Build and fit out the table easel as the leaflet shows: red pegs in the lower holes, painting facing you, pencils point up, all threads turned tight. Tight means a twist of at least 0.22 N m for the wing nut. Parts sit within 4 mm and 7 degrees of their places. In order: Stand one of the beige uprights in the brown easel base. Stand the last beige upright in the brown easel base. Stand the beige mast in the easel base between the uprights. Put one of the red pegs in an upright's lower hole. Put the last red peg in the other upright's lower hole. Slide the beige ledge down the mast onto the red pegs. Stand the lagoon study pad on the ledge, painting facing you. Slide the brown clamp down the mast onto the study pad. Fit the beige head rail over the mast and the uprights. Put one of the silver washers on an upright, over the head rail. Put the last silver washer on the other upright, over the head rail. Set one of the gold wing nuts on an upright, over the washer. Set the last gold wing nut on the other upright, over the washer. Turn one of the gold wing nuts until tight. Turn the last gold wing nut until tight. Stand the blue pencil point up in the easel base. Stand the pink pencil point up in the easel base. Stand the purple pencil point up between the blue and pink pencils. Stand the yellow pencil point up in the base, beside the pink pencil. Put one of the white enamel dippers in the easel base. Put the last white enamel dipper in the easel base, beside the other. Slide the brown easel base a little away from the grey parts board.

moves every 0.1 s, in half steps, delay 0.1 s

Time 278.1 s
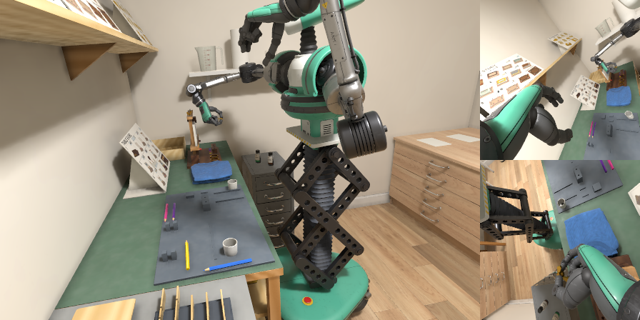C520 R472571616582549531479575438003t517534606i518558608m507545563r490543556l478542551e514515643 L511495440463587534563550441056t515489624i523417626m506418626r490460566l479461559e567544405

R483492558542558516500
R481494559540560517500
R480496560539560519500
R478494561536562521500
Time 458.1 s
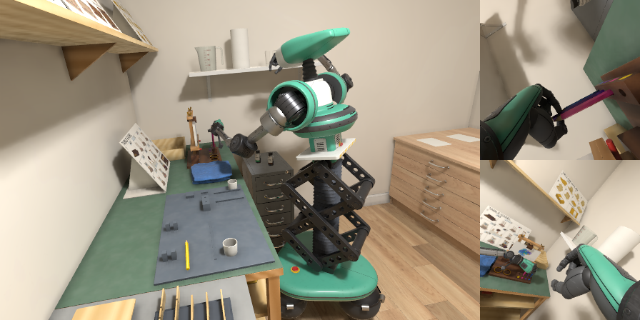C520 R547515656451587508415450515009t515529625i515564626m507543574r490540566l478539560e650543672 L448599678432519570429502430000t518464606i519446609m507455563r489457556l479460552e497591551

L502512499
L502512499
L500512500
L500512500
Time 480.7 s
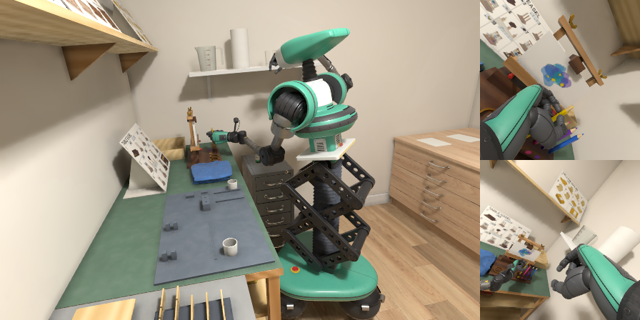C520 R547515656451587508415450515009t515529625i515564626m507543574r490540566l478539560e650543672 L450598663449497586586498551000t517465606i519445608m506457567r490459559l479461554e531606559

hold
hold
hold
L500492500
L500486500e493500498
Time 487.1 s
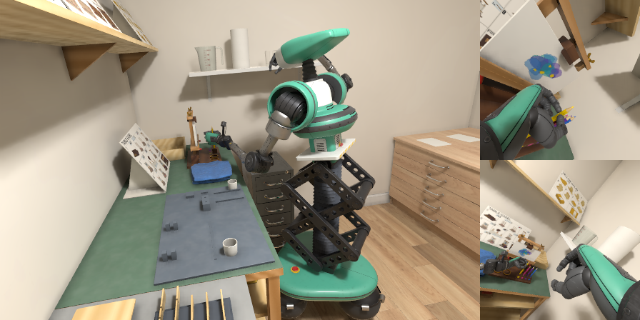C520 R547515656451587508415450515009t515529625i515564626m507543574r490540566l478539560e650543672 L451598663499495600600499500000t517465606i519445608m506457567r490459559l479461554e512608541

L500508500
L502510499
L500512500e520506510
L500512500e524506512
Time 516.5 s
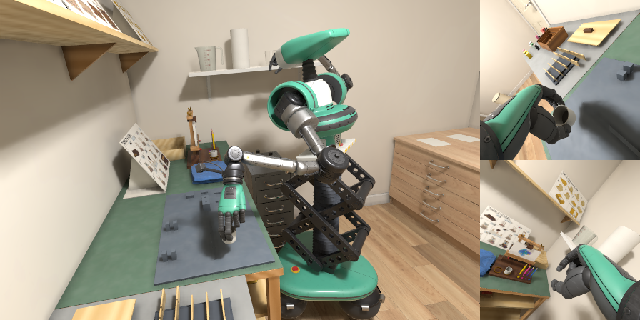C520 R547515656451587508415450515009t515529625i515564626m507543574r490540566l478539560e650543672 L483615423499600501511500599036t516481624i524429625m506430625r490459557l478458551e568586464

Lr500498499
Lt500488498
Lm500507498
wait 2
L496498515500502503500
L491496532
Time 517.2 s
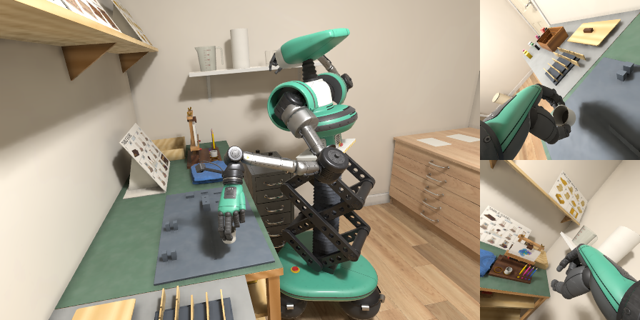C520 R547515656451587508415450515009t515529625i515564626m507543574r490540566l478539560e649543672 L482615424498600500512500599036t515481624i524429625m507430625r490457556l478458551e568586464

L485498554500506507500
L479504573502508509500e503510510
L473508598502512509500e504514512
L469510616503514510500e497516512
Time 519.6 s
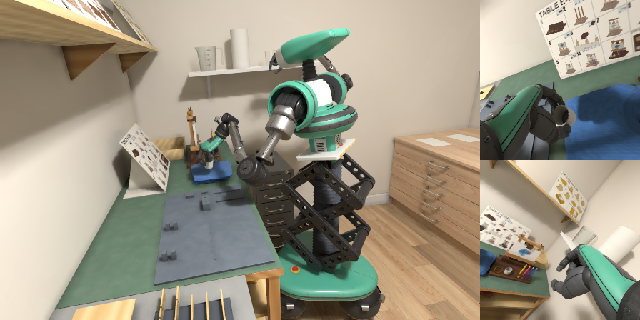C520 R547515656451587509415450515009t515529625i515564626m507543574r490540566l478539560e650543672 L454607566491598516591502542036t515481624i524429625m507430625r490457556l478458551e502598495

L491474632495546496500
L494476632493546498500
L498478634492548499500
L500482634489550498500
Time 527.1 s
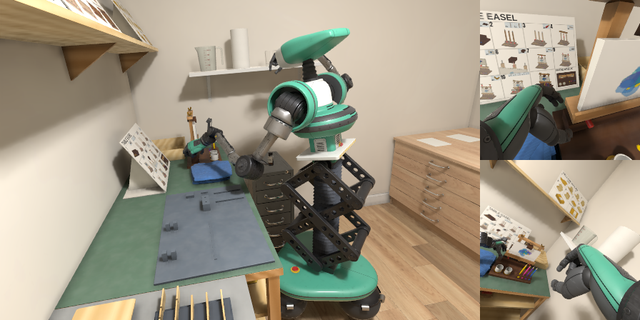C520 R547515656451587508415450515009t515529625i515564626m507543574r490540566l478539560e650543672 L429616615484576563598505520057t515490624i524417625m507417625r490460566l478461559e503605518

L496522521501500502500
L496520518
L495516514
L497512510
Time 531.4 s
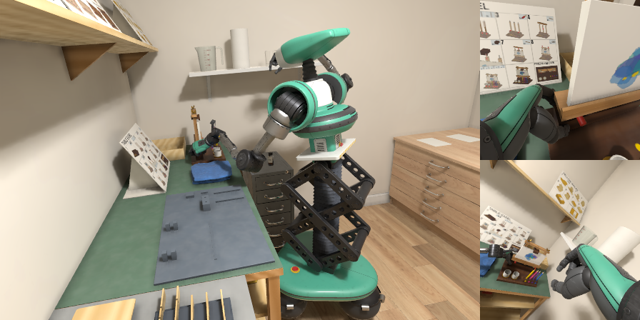C520 R547515656451587509415450515009t515529625i515564626m507543574r490540566l478539560e650543672 L431621635484576563598505519038t514479624i523425626m506426625r490457556l478458551e503603535

hold
hold
L500500500500500500500
hold
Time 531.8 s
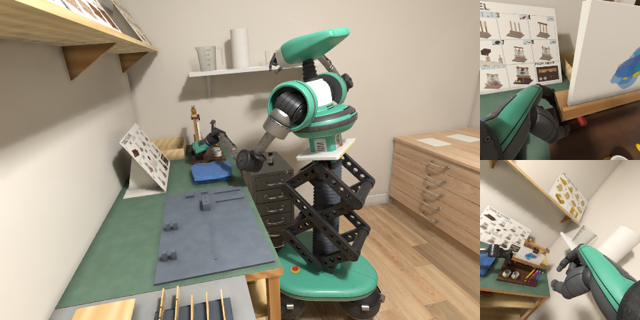C520 R547515656451587508415450515009t515529625i515564626m507543574r490540566l478539560e650543672 L431621635483576563598506519038t514479624i523426626m506426625r490457556l478458551e503603535

hold
hold
hold
Lt503486498i499508499m500508498
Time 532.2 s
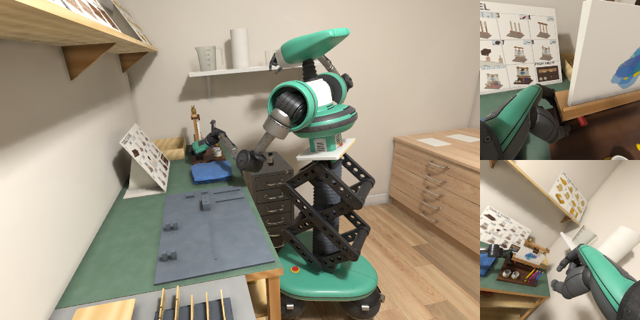C520 R547515656451587508415450515009t515529625i515564626m507543574r490540566l478539560e650543672 L431621635483576563598506519038t515479624i523426626m506427625r490457556l478458551e503603535

Lt499500500i499500500m500501500
Lt500501500i500499500m500499500
Lt500501500i500498500m500498500
Lt500501500i500498500m500498500
Lt500502500i500497500m500498500
Lt500508500i500493500m500493500r500500503l500501503
Lt501507500i500495500r500501504
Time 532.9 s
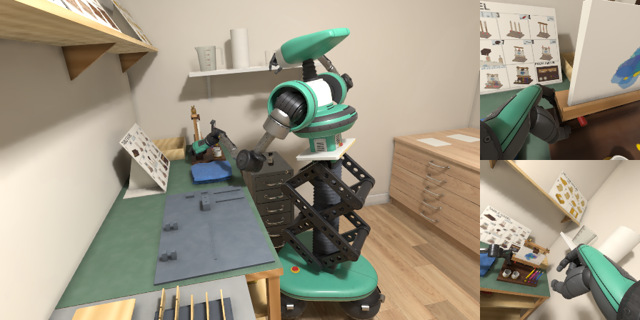C520 R547515656451587508415450515009t515529625i515564626m507543574r490540566l478539560e650543672 L431621635483576563598506519045t514483624i523422626m507423626r490457556l478458551e503603535

Lr500502507l501502506
Lt500501500l500501504
Li501500500r500500503l500500503
Lr500500502l500500502
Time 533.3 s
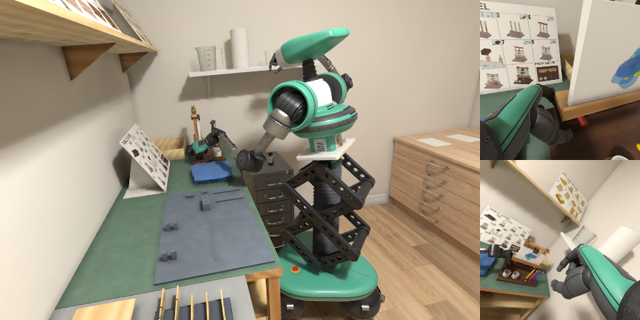C520 R547515656451587508415450515009t515529625i515564626m507543574r490540566l478539560e650543672 L431621635483576563598506519056t515489624i523418626m507417626r490459563l478460557e503603535

L502498503m500501500r500500502
L505498506
L508496504503498500500r500500502l501500501
L506490495
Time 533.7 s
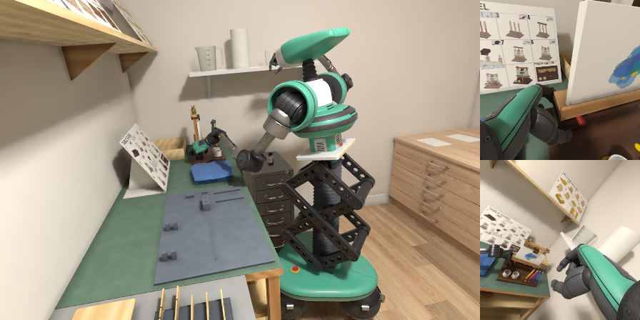C520 R547515656451587508415450515009t515529625i515564626m507543574r490540566l478539560e650543672 L432620636483576563598506520056t515489624i524418626m507418626r490459565l478460558e504603536

L505482484
L505476476500498500500
L506472475l500501501
L506470475
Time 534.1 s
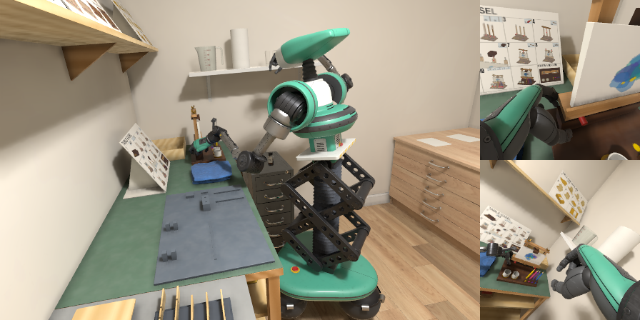C520 R547515656451587508415450515009t515529625i515564626m507543574r490540566l478539560e650543672 L433616632482575563598506521056t515489624i524418626m507418626r490459566l479461559e504604533

L506472478
L506478481
L503484488
hold
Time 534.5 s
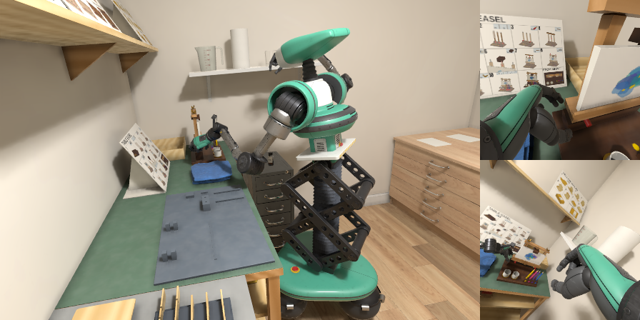C520 R547515656451587508415450515009t515529625i515564626m507543574r490540566l478539560e650543672 L434612628482575563598506521056t515489624i524418626m507418626r490459566l478461560e504605530

hold
hold
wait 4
L510490497t500494500i500505500m500506500
L523478490t500489500i500511500m500512500
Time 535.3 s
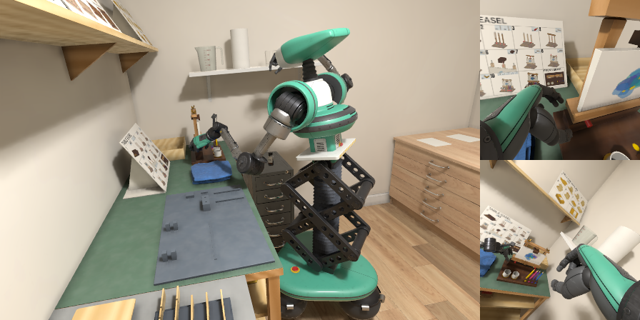C520 R547515656451587508415450515009t515529625i515564626m507543574r490540566l478539560e650543672 L435611628482575563598506521053t515488625i524419626m507419626r490459566l478461560e504605530

L536460485t500488500i500512500m500513500
L548444484t500489500i500507500m500506500e502502489
L561424495503502500500t500497500i500506500m500505500e497498502
L566408508504502499500t500497500e492492523
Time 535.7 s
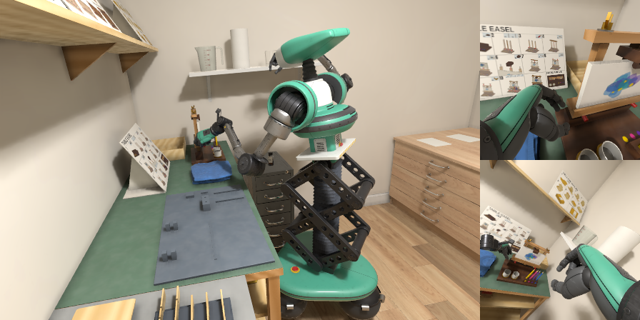C520 R547515656451587508415450515009t515529625i515564626m507543574r490540566l478539560e650543672 L444600625482575564598506521029t515475625i524431626m507431626r490459566l478461560e504605528

L564398529506502498500t501497499i499504499m500504499r500500499l500499499
L556396548506504498500t501487497i499507498m499507497r500500497l501499498e473464565
L547402567506504498500t500499500i500500499m500500499r500501500l501500500e449438563
L537410580507504500500i500498501m500498501r500500501e438420561
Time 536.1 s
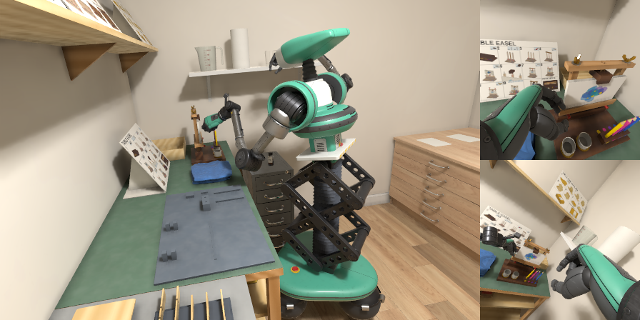C520 R547515656451587508415450515009t515529625i515564626m507543574r490540566l478539560e650543672 L454582632483572567598504520016t516468623i523437625m506437624r490459565l479461558e502602536

L528426594507504500500l500500501e441410561
L519442606510506500500e451408561
L506464615512506499500e478424564
L497490620513506498500e509450568
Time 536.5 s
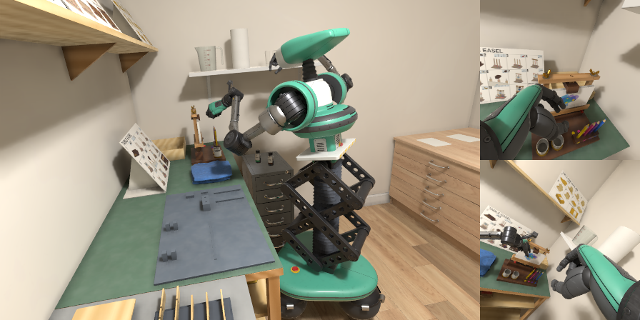C520 R547515656451587508415450515009t515529625i515564626m507543574r490540566l478539560e650543672 L459569652485569571598503517024t515473624i523434626m506434626r490460566l479461560e491585548

L490522617513506498500
L484550609514506499500
L480572590514506499500
L480582570513506500500e518500524
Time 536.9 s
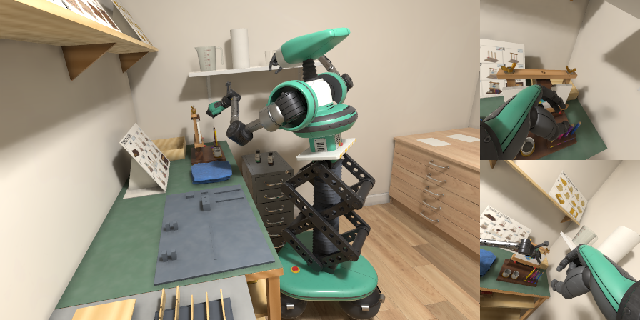C520 R547515656451587508415450515009t515529625i515564626m507543574r490540566l478539560e650543672 L456575677490562578599500513024t515473624i523434626m506434626r490459566l479461560e496578563

L482582546510504500500e506496511
L484572529e501494504
L489554516504502499500e497494500
L496540508e499500498
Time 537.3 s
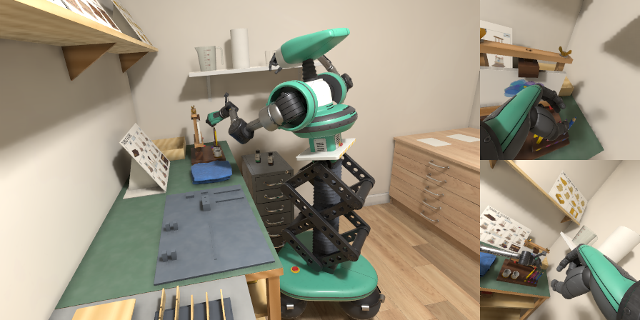C520 R547515656451587508415450515009t515529625i515564626m507543574r490540566l478539560e650543672 L453590685491558581599500511024t515473624i523434626m506434626r490459566l479461560e496576565

L497520502e499502498
L500510500e502502499
hold
hold
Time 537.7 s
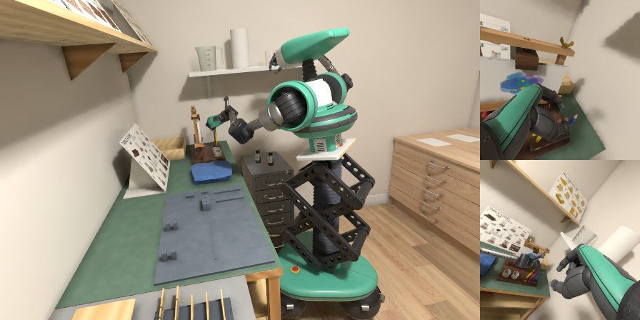C520 R547515656451587508415450515009t515529625i515564626m507543574r490540566l478539560e650543672 L453592685492558581599500511024t515473624i523434626m506434626r490459566l479461560e496576565

hold
hold
L499508498
L500516497503500500500
L500526497
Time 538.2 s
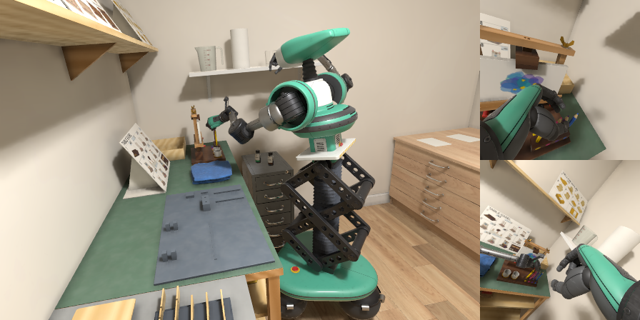C520 R547515656451587508415450515009t515529625i515564626m507543574r490540566l478539560e650543672 L453594685491557582599500511024t515473624i523434626m506434626r490459566l479461560e496577565

L500530497
L499530498
L500526500
L501520502
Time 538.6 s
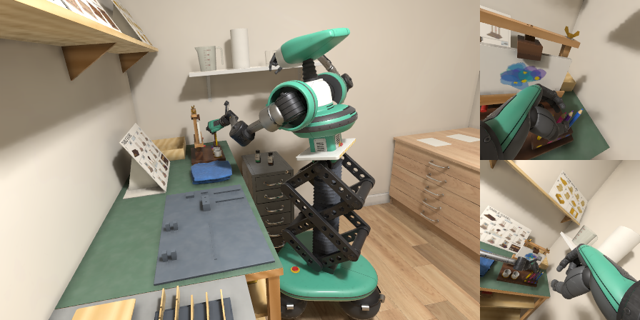C520 R547515656451587508415450515009t515529625i515564626m507543574r490540566l478539560e650543672 L453599684491557582599500511024t515473624i523434626m506434626r490459566l479461560e497579564

L502514499
L502506499
hold
hold
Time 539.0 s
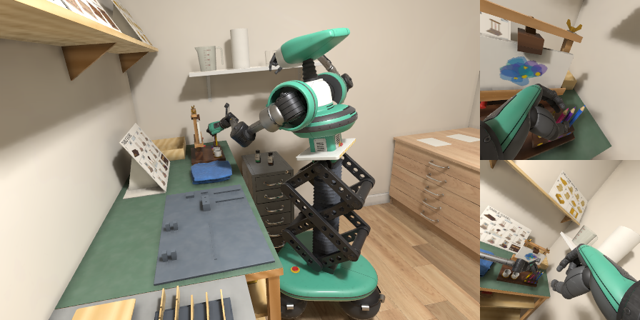C520 R547515656451587508415450515009t515529625i515564626m507543574r490540566l478539560e650543672 L453602684491557582599500511024t515473624i523434626m506434626r490459566l479461560e498580564

Lt500494500i500507500m500506500
hold
Li500507499m500506499
Lt500495500i500507499m500506499
Lt500496500i500506500m500505500
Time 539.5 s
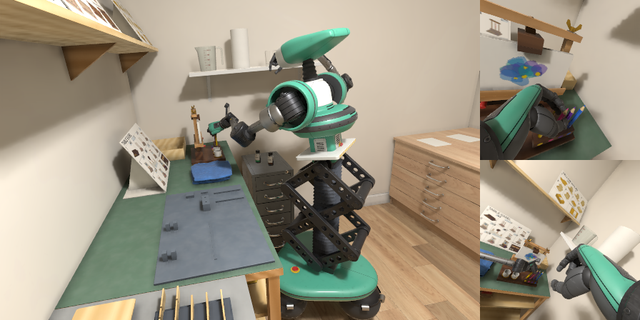C520 R547515656451587508415450515009t515529625i515564626m507543574r490540566l478539560e650543672 L453602684491557582599500511011t515467624i523441625m506440625r490459566l479461560e498580564

Lt500496500i500505500m500505500
Lt500501500i500500499m500505500
Lm500505500
Lt501494498i499504499m500501499r500500499
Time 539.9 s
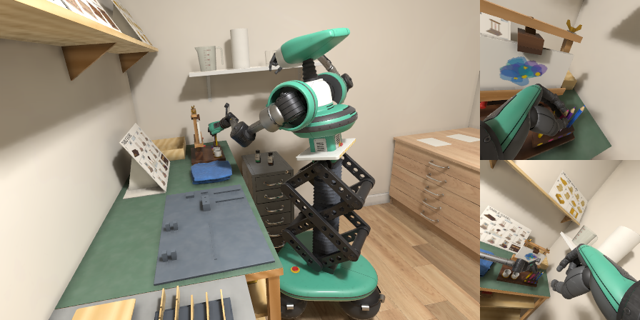C520 R547515656451587508415450515009t515529625i515564626m507543574r490540566l478539560e650543672 L453602684491557582599500511006t515467625i524444625m507446626r490459566l479461560e498580564

Lt501487497i499506499m500501498r500500497l500500498
Lt501490497i499505499
Lt501491498i499506499r500500497l501500497
Li499507498m499503499r500500497
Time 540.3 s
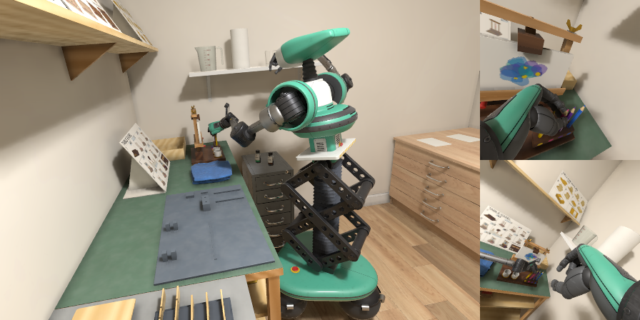C520 R547515656451587508415450515009t515529625i515564626m507543574r490540566l478539560e650543672 L453602684491557582599500511003t515464624i524445626m507446625r490460564l478461558e498580564

L500500497l501499498
L499500496m500502499r500500497l501499498
L500500493
L500500493500500497500t501490497r500499497l500500498
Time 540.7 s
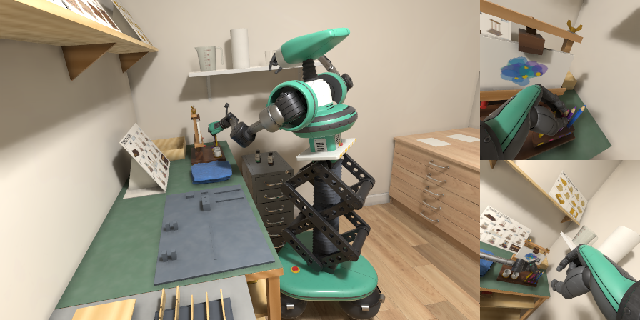C520 R547515656451587508415450515009t515529625i515564626m507543574r490540566l478539560e650543672 L453602684491557582599500510003t515464625i524446626m506446624r490460560l479460555e498581563

L501500494l500500498
L501500494r500499497l500500498
Li498507497l500499498
Lr500499498
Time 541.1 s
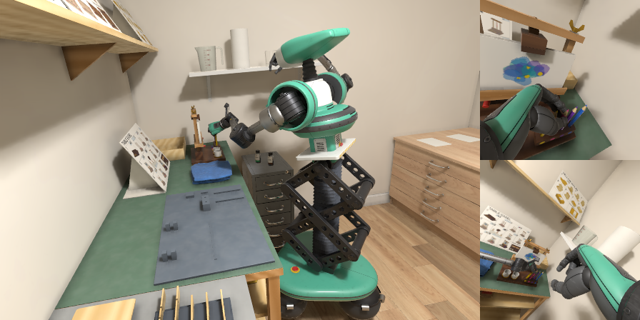C520 R547515656451587508415450515009t515529625i515564626m507543574r490540566l478539560e650543672 L453602683492557582599499510003t515464625i524446626m507446625r490459557l479459552e497581562

hold
Lr500499499l500499499
Lt501489496
hold
Lt501492498i498506498
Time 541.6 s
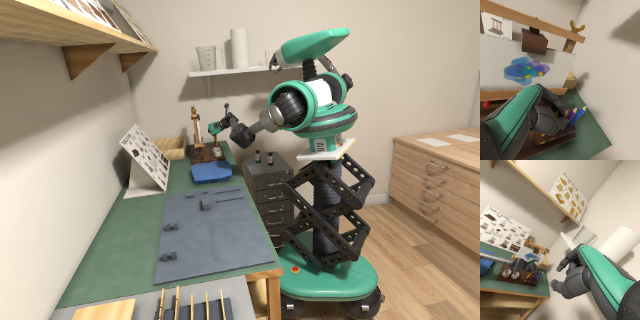C520 R547515656451587508415450515009t515529625i515564626m507543574r490540566l478539560e650543672 L453602683492557582599498510003t515464624i524445626m507446625r490458556l478458551e497581562

Lt500498500i499502500m500501500
Lt500501500i500499500m500499500
Lt500501500
Lt500502500i500498499m500497500
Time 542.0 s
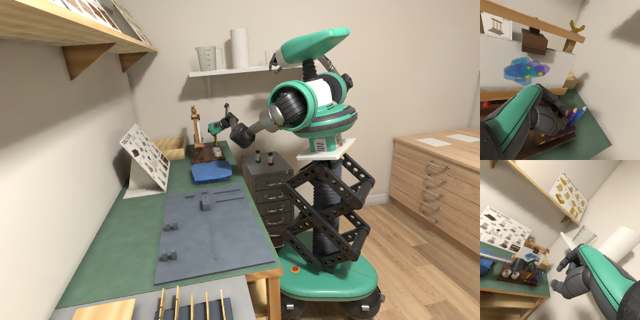C520 R547515656451587508415450515009t515529625i515564626m507543574r490540566l478539560e650543672 L453602683492557582599499510005t515465625i524444626m507445625r490458556l478458551e497581562

Lt500503500i500498500m500497500
Lt500506500i500493500m500494500r500501502l500501501
Lt500506500i500491500m500491501l501502503
Lr500502506l501502506
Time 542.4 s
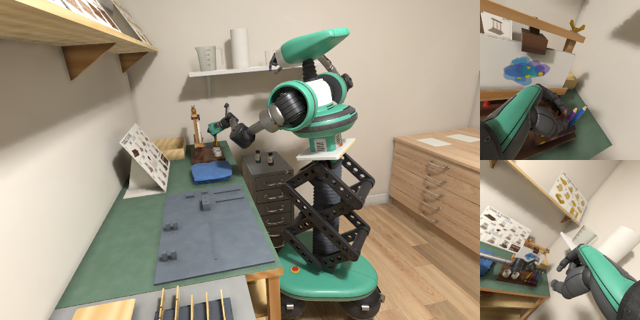C520 R547515656451587508415450515009t515529625i515564626m507543574r490540566l478539560e650543672 L453602683492557582599499510014t515470625i524440626m507440625r490458557l478459551e497581562

Lr500501504l501502505
Ll500501502
Lr500500502l500500502
L500498497l500500502
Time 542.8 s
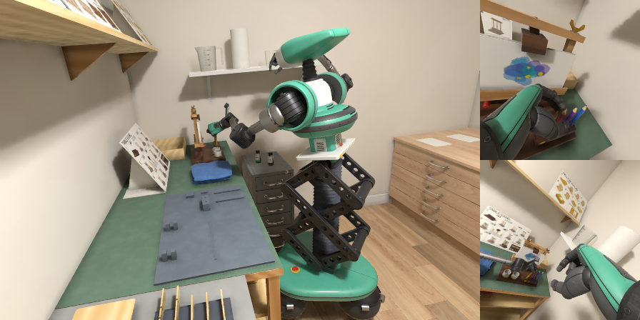C520 R547515656451587508415450515009t515529625i515564626m507543574r490540566l478539560e650543672 L453602683492557582599499510023t515473625i524434626m507434626r490460561l479461556e497581562

L501498494r500500502
L502500489r500500502l500500502
L502500483498500501500r500500502
L503500480r500500502
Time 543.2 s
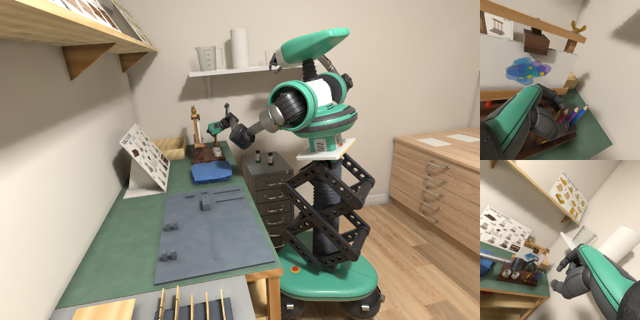C520 R547515656451587508415450515009t515529625i515564626m507543574r490540566l478539560e650543672 L454602681492557582599499511023t515473625i524434626m507434626r490460564l478461559e496583560

L503498480
L502500483e488504481
L502500486
hold
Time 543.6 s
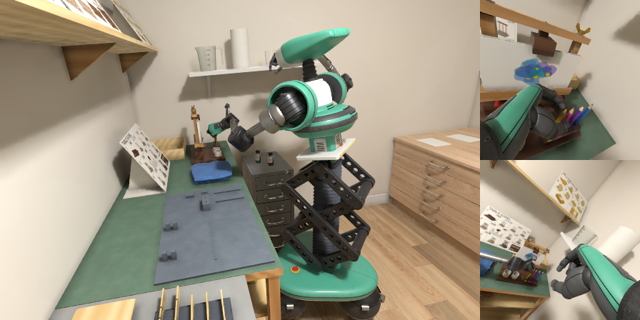C520 R547515656451587508415450515009t515529625i515564626m507543574r490540566l478539560e650543672 L454602677492557582599499511023t515473625i524434626m507434626r490460566l478461559e495584557

L502500496
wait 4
Lt500494500i500506500m500506500
hold
Lt500494500i500506500m500506500
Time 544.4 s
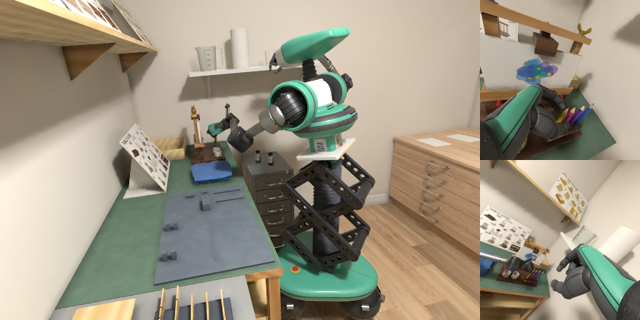C520 R547515656451587508415450515009t515529625i515564626m507543574r490540566l478539560e650543672 L454602677492557582599499511021t515472625i524435626m507436626r490460566l478461559e494584556

Lt500494500i500506500m500506500
Lt500494500i500506500m500506500
Lt500494500i500507500m500506500
Lt500497499i499503499m499502499
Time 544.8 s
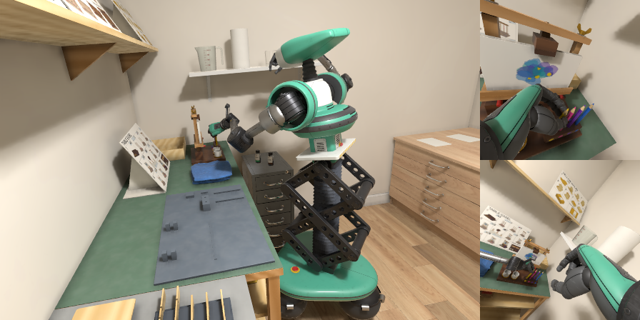C520 R547515656451587508415450515009t515529625i515564626m507543574r490540566l478539560e650543672 L454602677492557582599499511005t515464625i524443626m507444626r490460566l478461559e494584556

Lt501493497i499504498m499503498r500500499l501500499
Lt502488495i498505497m499504497r500500497l501500497
Lt502486495
Li498506498m500504498r500500497l501500497
